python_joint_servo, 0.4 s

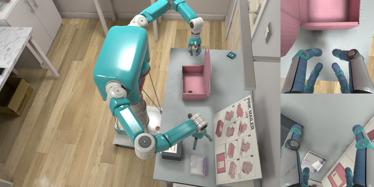R joints 75 71 -75 98 -86 77 -127, 491 -328 909, 5 6 -100, 99 -17 4, 126, tips 0 -73 123, 73 0 123, 0 73 123, -73 0 123. L joints 58 74 -53 116 -85 77 -75, 416 270 920, 3 -26 -96, -62 -76 19, 34, tips 0 24 123, 23 0 123, 0 -24 123, -24 0 123. Torso joints 414. Base. Camera 425 -821 2160, -21 49 -85, 97 21 -12
right.servo_j([1.317, 1.232, -1.307, 1.715, -1.508, 1.340, -2.220])
right.gripper.move(0.126)
right.move_thumb(0.000, -0.073, 0.123)
right.move_index(0.073, 0.000, 0.123)
right.move_middle(0.000, 0.073, 0.123)
right.move_ring(-0.073, 0.000, 0.123)
left.servo_j([1.013, 1.288, -0.929, 2.029, -1.486, 1.347, -1.312])
left.gripper.move(0.034)
left.move_thumb(0.000, 0.024, 0.123)
left.move_index(0.023, 0.000, 0.123)
left.move_middle(0.000, -0.024, 0.123)
left.move_ring(-0.024, 0.000, 0.123)
torso.move(0.414)
base.move(0.000, 0.000, 0.000)

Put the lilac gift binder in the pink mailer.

right.servo_j([1.265, 1.311, -1.319, 1.498, -1.454, 1.315, -2.668])
right.move_middle(0.000, 0.072, 0.123)
right.move_ring(-0.072, 0.000, 0.123)
left.servo_j([1.013, 1.288, -0.929, 2.028, -1.486, 1.347, -1.312])
left.move_index(0.024, 0.000, 0.123)
left.move_ring(-0.024, 0.000, 0.124)
